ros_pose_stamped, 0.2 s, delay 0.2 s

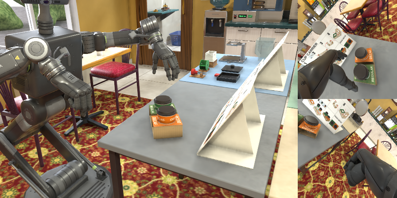R 469 -250 212, 0 0 -100, 97 25 0, 0, tips 21 44 81, 18 47 124, 6 43 75, -10 40 66, -22 39 60. L 519 184 214, 1 -2 -100, -91 42 -1, 96, tips 15 12 123, 21 -106 124, 4 -106 125, -13 -107 122, -28 -104 102. Base. Camera 1024 -762 566, -48 78 -40, 86 51 -4
right_pose: {position: {x: 0.4692, y: -0.2496, z: 0.2122}, orientation: {x: 0.611, y: 0.792, z: -0.001, w: 0.000}}
right_gripper: {position: 0.0000}
right_thumb: {thumb_x: 0.0210, thumb_y: 0.0438, thumb_z: 0.0806}
right_index: {index_x: 0.0177, index_y: 0.0474, index_z: 0.1245}
right_middle: {middle_x: 0.0062, middle_y: 0.0435, middle_z: 0.0746}
right_ring: {ring_x: -0.0102, ring_y: 0.0401, ring_z: 0.0659}
right_little: {little_x: -0.0224, little_y: 0.0386, little_z: 0.0597}
left_pose: {position: {x: 0.5190, y: 0.1836, z: 0.2145}, orientation: {x: 0.540, y: -0.842, z: 0.010, w: 0.003}}
left_gripper: {position: 0.0960}
left_thumb: {thumb_x: 0.0150, thumb_y: 0.0124, thumb_z: 0.1229}
left_index: {index_x: 0.0212, index_y: -0.1060, index_z: 0.1241}
left_middle: {middle_x: 0.0035, middle_y: -0.1062, middle_z: 0.1254}
left_ring: {ring_x: -0.0126, ring_y: -0.1069, ring_z: 0.1215}
left_little: {little_x: -0.0284, little_y: -0.1041, little_z: 0.1024}
base: {forward: 0.0000, left: 0.0000, turn_left: 0.000}

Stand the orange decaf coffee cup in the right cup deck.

finished: true
